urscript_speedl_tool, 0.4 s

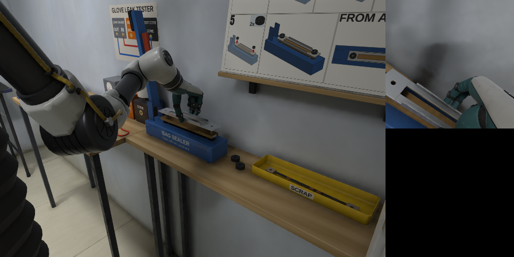R -25 311 789, 5 100 5, 70 -7 71, 36, tips 15 21 124, 24 72 125, 7 72 125, -10 42 56, -22 42 51. Base. Camera 424, -1 41 91, 100 3 0

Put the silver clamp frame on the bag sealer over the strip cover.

speedl(in_tool([-0.001, -0.002, 0.014, 0.00, 0.00, 0.00]), a=5)
rq_move(199)
set_thumb([0.000, 0.000, 0.000])
set_index([0.000, 0.000, 0.000])
set_middle([0.000, 0.000, 0.000])
set_ring([0.000, 0.000, 0.000])
set_little([0.000, 0.000, 0.000])
set_base([0.000, 0.000, 0.000])
